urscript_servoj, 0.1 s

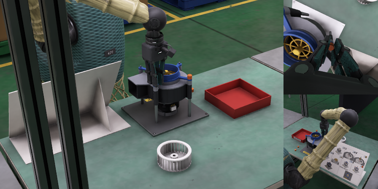R joints 146 29 39 111 -47 -66 53, 659 -130 197, 0 -1 -100, -5 -100 1, 14. Torso joints 507. Base. Camera 1816 -1129 987, -68 55 -49, 65 76 -4
servoj([2.5545, 0.5000, 0.6893, 1.9369, -0.8213, -1.1435, 0.9265])
rq_move(224)
set_torso([0.507])
set_base([0.000, 0.000, 0.0000])

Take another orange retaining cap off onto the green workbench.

rq_move(238)
set_base([0.000, 0.000, -0.0001])
